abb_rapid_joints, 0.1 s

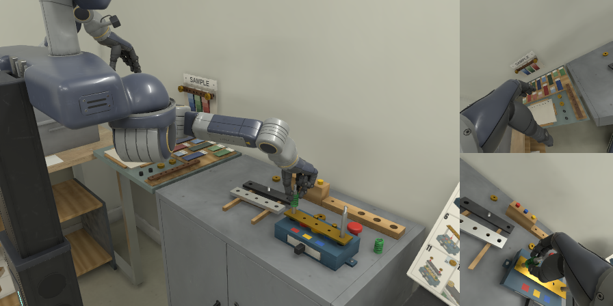R joints -42 76 94 112 -40 -79 -74, 482 -269 1027, 0 0 -100, 100 1 0, 13, tips 16 33 125, 24 62 125, 6 61 125, -10 43 56, -22 41 51. L joints 88 98 -31 118 98 -112 48, 323 331 1302, 0 -1 -100, -97 -26 0, 96, tips 15 12 123, 21 -106 124, 4 -106 125, -13 -107 122, -28 -104 102. Torso joints 672. Base. Camera -254 -840 1555, 60 69 -40, 74 -67 -2
T_ROB_R: MoveAbsJ [-42.4,76.4,94.4,112.1,-40.4,-79.4,-73.8], vmax, fine, tool0;
T_ROB_R: g_MoveTo 13.5;
T_ROB_R: Set_thumb [15.8,33.4,124.5];
T_ROB_R: Set_index [24.0,62.4,125.1];
T_ROB_R: Set_middle [5.8,61.3,125.2];
T_ROB_R: Set_ring [-10.1,43.1,55.8];
T_ROB_R: Set_little [-21.9,41.5,50.7];
T_ROB_L: MoveAbsJ [87.6,98.1,-31.3,118.3,98.3,-112.4,48.3], vmax, fine, tool0;
T_ROB_L: g_MoveTo 96.0;
T_ROB_L: Set_thumb [15.0,12.0,123.1];
T_ROB_L: Set_index [21.1,-105.7,124.2];
T_ROB_L: Set_middle [4.0,-106.2,125.3];
T_ROB_L: Set_ring [-12.5,-106.9,121.5];
T_ROB_L: Set_little [-28.1,-104.4,102.2];
Set_torso [672.2];
Set_base [0.0,0.0,0.0];

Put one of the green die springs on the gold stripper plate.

T_ROB_R: MoveAbsJ [-43.1,73.9,97.2,111.2,-36.9,-77.5,-74.2], vmax, fine, tool0;
T_ROB_R: g_MoveTo 0.0;
T_ROB_R: Set_thumb [16.1,42.4,122.1];
T_ROB_R: Set_index [22.5,57.8,123.5];
T_ROB_R: Set_middle [5.8,56.2,123.3];
T_ROB_R: Set_ring [-10.3,43.3,55.7];
T_ROB_R: Set_little [-21.5,41.5,50.7];
Set_base [0.0,-0.1,0.0];
